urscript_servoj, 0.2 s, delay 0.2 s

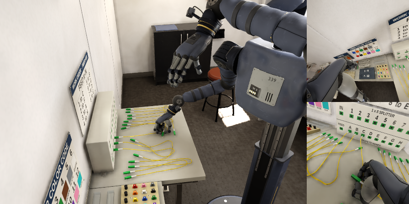R joints -41 20 31 102 62 -36 -3, 278 -456 898, 20 34 -92, 87 -50 0, 8, tips 17 30 106, 18 64 108, 6 43 74, -10 41 66, -21 39 60. L joints 129 5 -83 94 92 -97 88, 433 -86 1471, 0 0 -100, -100 0 0, 96, tips 15 12 123, 21 -106 124, 4 -106 125, -13 -107 122, -28 -104 102. Torso joints 911. Base. Camera 863 419 1787, -44 -73 -53, -84 54 -5
servoj([-0.7238, 0.3507, 0.5460, 1.7855, 1.0807, -0.6340, -0.0534]) # right
rq_move(233) # right
set_thumb([0.017, 0.030, 0.106]) # right
set_index([0.018, 0.064, 0.108]) # right
set_middle([0.006, 0.043, 0.074]) # right
set_ring([-0.010, 0.041, 0.066]) # right
set_little([-0.021, 0.039, 0.060]) # right
servoj([2.2434, 0.0958, -1.4552, 1.6321, 1.6058, -1.6873, 1.5403]) # left
rq_move(0) # left
set_thumb([0.015, 0.012, 0.123]) # left
set_index([0.021, -0.106, 0.124]) # left
set_middle([0.004, -0.106, 0.125]) # left
set_ring([-0.013, -0.107, 0.122]) # left
set_little([-0.028, -0.104, 0.102]) # left
set_torso([0.911])
set_base([0.000, 0.000, 0.0000])

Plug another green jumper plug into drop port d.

servoj([-0.7229, 0.3510, 0.5458, 1.7840, 1.0804, -0.6332, -0.0545]) # right
rq_move(252) # right
set_thumb([0.017, 0.035, 0.106]) # right
set_index([0.018, 0.059, 0.108]) # right
set_ring([-0.010, 0.041, 0.067]) # right
set_base([0.000, 0.000, -0.0002])
